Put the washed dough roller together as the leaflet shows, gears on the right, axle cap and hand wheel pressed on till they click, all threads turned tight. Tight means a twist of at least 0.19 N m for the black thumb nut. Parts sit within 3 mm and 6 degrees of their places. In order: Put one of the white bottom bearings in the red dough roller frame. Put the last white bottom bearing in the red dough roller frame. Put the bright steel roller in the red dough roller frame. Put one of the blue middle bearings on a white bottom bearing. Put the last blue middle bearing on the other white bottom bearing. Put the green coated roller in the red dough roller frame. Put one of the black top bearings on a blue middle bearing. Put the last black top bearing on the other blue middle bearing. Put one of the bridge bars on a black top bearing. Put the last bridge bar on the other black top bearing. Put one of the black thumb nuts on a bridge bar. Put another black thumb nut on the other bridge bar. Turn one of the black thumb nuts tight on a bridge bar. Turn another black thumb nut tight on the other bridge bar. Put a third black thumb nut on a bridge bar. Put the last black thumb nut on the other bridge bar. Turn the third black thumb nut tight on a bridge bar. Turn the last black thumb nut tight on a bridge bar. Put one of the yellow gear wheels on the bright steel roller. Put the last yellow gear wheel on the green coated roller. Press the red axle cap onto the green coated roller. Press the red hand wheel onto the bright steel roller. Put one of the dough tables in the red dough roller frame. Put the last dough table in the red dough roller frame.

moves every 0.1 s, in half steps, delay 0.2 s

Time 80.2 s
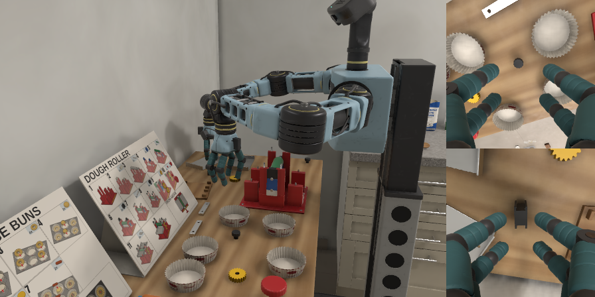C519 R480632621500600500497500400028t519478631i519522631m481522631r481478631e552562643 L495606503500600500564500577045t519531631i519470631m481470631r481530631e535553437

R503500500
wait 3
R504498498
hold
hold
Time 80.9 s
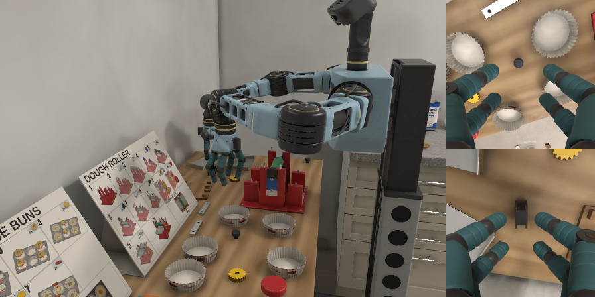C519 R480632621500600500497500400028t519478631i519522631m481522631r481478631e552562643 L495606503500600500564500577045t519531631i519470631m481470631r481530631e535553437

hold
R501514501
R499532501
R499552501
R500562500
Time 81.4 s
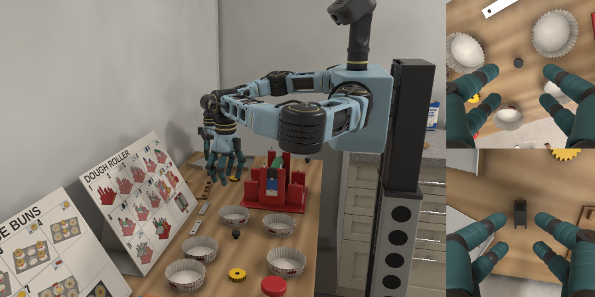C519 R480633621500600500497500400028t519478631i519522631m481522631r481478631e552563642 L495606503500600500564500577045t519531631i519470631m481470631r481530631e535553437

R500562500
R503554500
R503536500
hold
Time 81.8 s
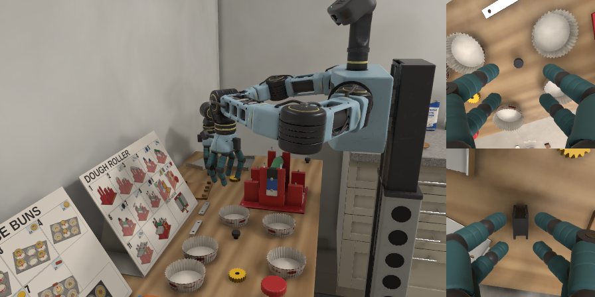C519 R479642621500600500497500400028t519478631i519522631m481522631r481478631e551568640 L495606503500600500564500577045t519531631i519470631m481470631r481530631e535553437

hold
hold
hold
Rt500505500i500495500m500494500r500505500 L494508503500510500500t500495500i500505500m500505500r500496500
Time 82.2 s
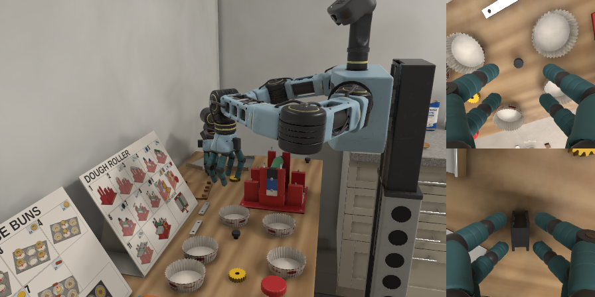C519 R479646621500600500497500400028t519478631i519522631m481522631r481478631e551569639 L495606503500600500564500577045t519531631i519470631m481470631r481530631e535553437

R501500501 L485518505500524500500
Rt500505500i500495500m500494500r500505500 L464540510500550500500t500495500i500505500m500505500r500496500
Rt500505500i500495500m500494500r500505500 L444560517500576500500t500494500i500505500m500505500r500496500
Rt500505500i500495500m500494500r500505500 L426582522500600500500t500496500i500504500m500504500r500496500
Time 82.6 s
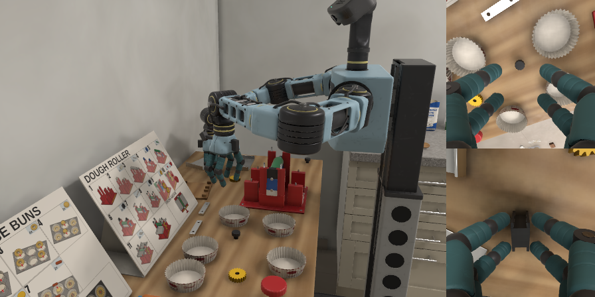C519 R479646621500600500497500400019t519483631i519518631m481517631r481482631e551569639 L493609503500600500572500570036t519526631i519474631m481474631r481527631e534554439

Rt500501499i500499499m500498499r500502499 L415594525499616501500t500499500i500501500m500501500r500499500e445524558
Rt500504498i500494497m500493497r500506497 L413596524500618503500t500496499i500506499m500506499r500495499e448524560
R504498501i500493497r500507497 L419588521500610503500t500499500i500501500m500501500r500498500e452524562
R504486501 L437570516500588503500t500496499i500505499m500504499r500496499e464518548
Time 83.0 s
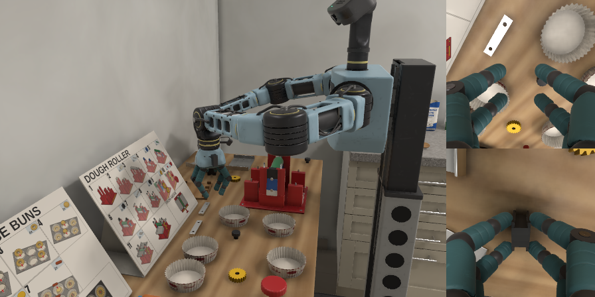C519 R479646621500600500497500400016t519485631i519517631m481515631r481484631e551569639 L480622507501600500598499521028t519522631i519478631m481478631r481523631e526557447

R506470500r500506498e499484507 L457550512500564503500t500501500i500499500m500499500r500500501e475516539
R507440498 L476528508500538503500
R514410494
R532380483500504500500
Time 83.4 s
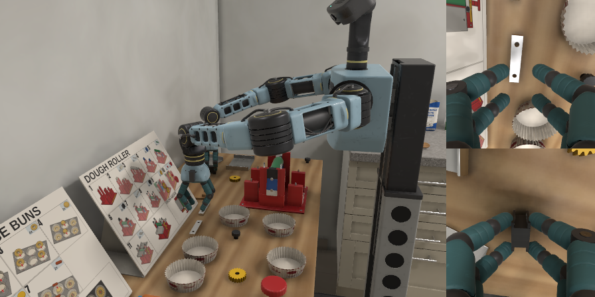C519 R479642621500600500497500400015t519485631i519516631m481515631r481484631e551567640 L471632509501600499598499480025t519520631i519480631m481479630r481521631e521560453

R551360474500506500500
R569346466499508499500e535426551 L503498500501500501500e497500503
R579340461499508499500 Le500500500
R593346452500510497500
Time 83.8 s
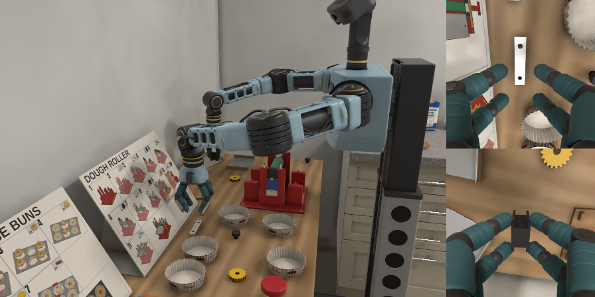C519 R485622617499600500495500400015t519485631i519516631m481515631r481484631e555557648 L471633509500600500597500477026t519521631i519479631m481479631r481522631e521560454

R605358444500512497500
R623384434500512497500
R638410426500514497500
R652442420500514497500e534470523
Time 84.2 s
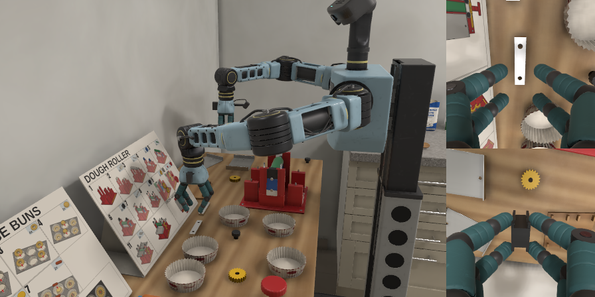C519 R500600609498600500489500401015t519485631i519516631m481515631r481484631e562546655 L471632509500600500597500477026t519521631i519479631m481479631r481522631e521560453

R662468415498516496500e528476517
R665490412498516496500
R662508415498516496500
R641538426498514496500
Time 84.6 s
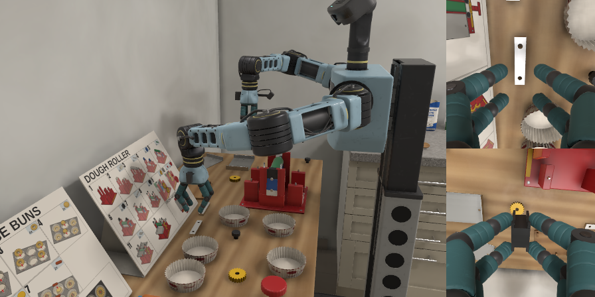C519 R523593596498600501481500402015t519485631i519516631m481515631r481484631e568542659 L471632509500600500597500477026t519521631i519479631m481479631r481522631e521560453

R613566441498510496500
R576574461498508496500
R544566478
R521542489
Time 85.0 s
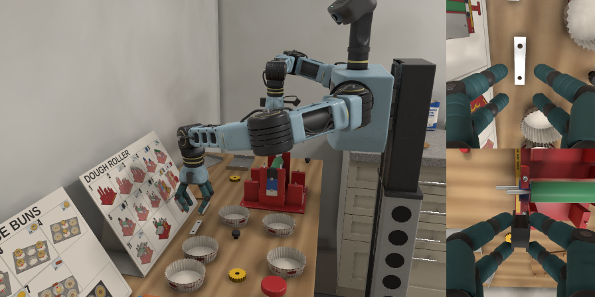C519 R542601585499600501474501403015t519485631i519516631m481515631r481484631e566544658 L471632509500600500597500477026t519521631i519479631m481479631r481522631e521560453

hold
hold
hold
hold
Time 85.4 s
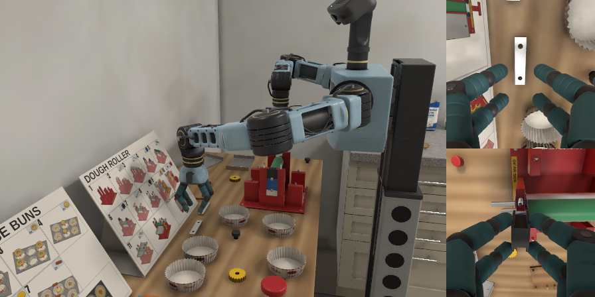C519 R545606584500600500473500404015t519485631i519516631m481515631r481484631e565546657 L471632509500600500597500477026t519521631i519479631m481479631r481522631e521560453

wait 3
R501500501
Re501494501
hold
hold
L503500500
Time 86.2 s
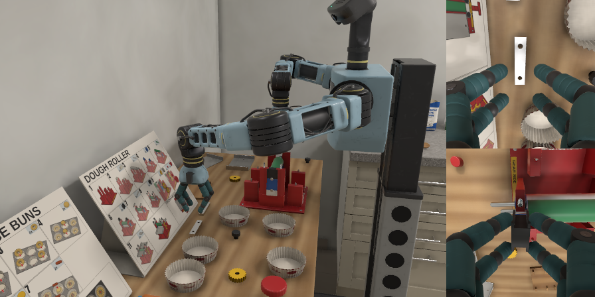C519 R545606584500600500473500404015t519485631i519516631m481515631r481484631e565546657 L471632509500600500597500477026t519521631i519479631m481479631r481522631e521560453

hold
hold
R501506499504496501500 L501510499
R501512499508492500500 L501524499
R501520499508492500500 L501550499
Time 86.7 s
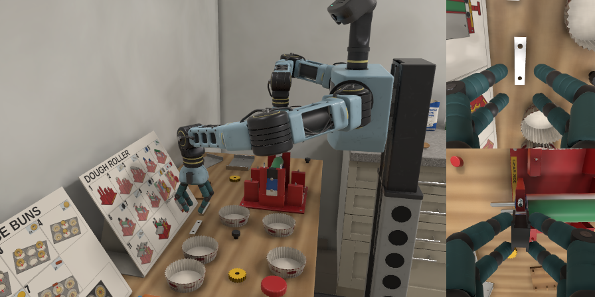C519 R545606584500600500474500404015t519485631i519516631m481515631r481484631e565546657 L471633509500600500597500477026t519521631i519479631m481479631r481522631e521560453

R501526499 L500568500
R503538503503496500500 L500574500
R504548504500498500500 L501568501
R504548504496498502500 L503556500
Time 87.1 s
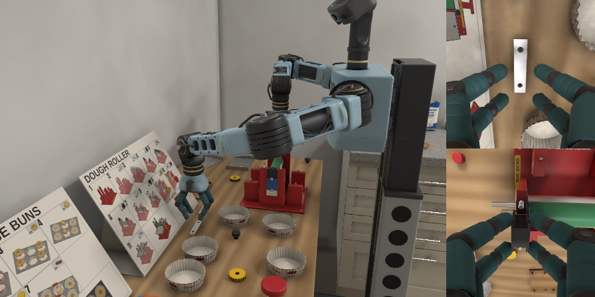C519 R544610584500600504477504403015t519485631i519516631m481515631r481484631e563547655 L470642509500600500597500477026t519521631i519479631m481479631r481522631e520564455

R504538501493500502500 L503544500
R503522500493500502500 L503528500
R503510500
hold
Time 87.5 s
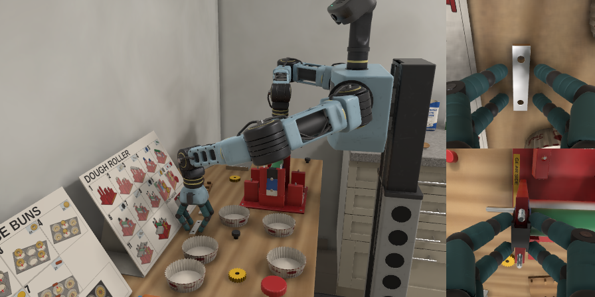C519 R544617584500600502478502403015t519485631i519516631m481515631r481484631e563551656 L470650509500600500597500477026t519521631i519479631m481479631r481522631e520567457

hold
hold
R501502501t500503499i500496499m500495498r500505499 L501506501t500496500i500504500m500504500r500495500
Rt500501500i500499500m500498500r500502500
Rt500499500i500501500m500501500r500499500
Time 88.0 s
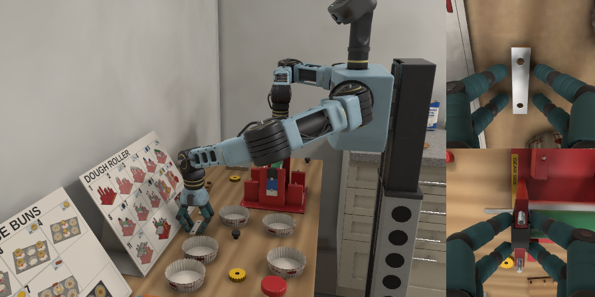C519 R545617584500600501478501403015t519485631i519516631m481515631r481484631e564551657 L470650509500600500597500477026t519521631i519479631m481479631r481521631e519567457

Rt500497500i500503500m500503500r500497500 Lt500496500i500504500m500504500r500495500
R500490500t500495500i500504500m500505500r500495500 Lt500496500
R500478500 Lt500496500i500504500m500504500r500495500
R500458500t500497500m500504500r500498500 Lt500501500i500504500m500504500r500495500
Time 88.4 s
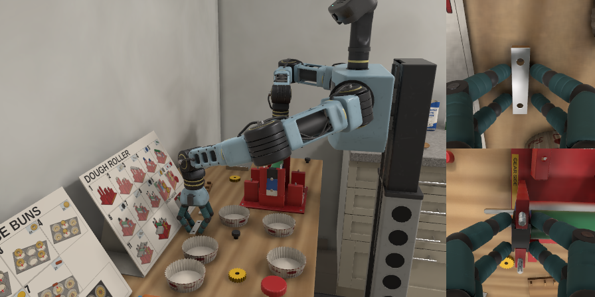C519 R545617584500600501478501403021t519482631i519519631m481518631r481481631e564551657 L471650509500600500597500477017t519516631i519483631m481484631r481520631e519567457

R501446499 Lt500501500i500499500m500504500r500495500
R501446499 Lt500499500i500499500m500499500r500499500
R501456499 Lt500495499i500504499m500503499r500494498
R500472500 Li500507498m500505498r500493497
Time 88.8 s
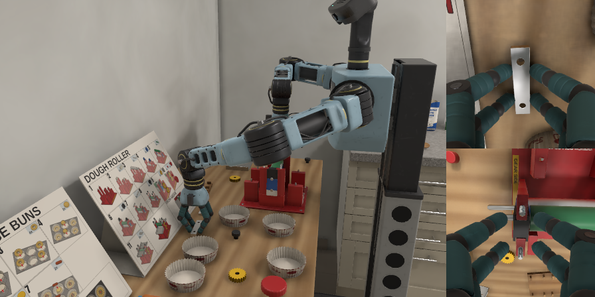C519 R545610584499600501478501403026t519479631i519521631m481521631r481479631e565548657 L470650509500600500597500477017t519516631i519483631m481486631r481518631e519567457

Lr500493498
L501496501
L501482501r500495499
L504454501499502501500
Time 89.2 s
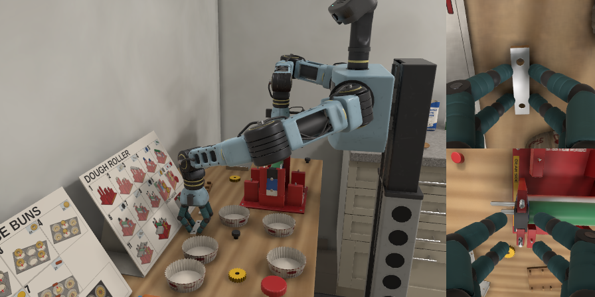C519 R545607584500600501478501402026t519479631i519521631m481521631r481479631e565547657 L470650509500600500597500477015t519515631i519485631m481486631r481517631e519567457

L510424504499508501500m500505498
L528394514500522500500
L546376523500538500500e510450474
Re501494501 L562362533500550500500
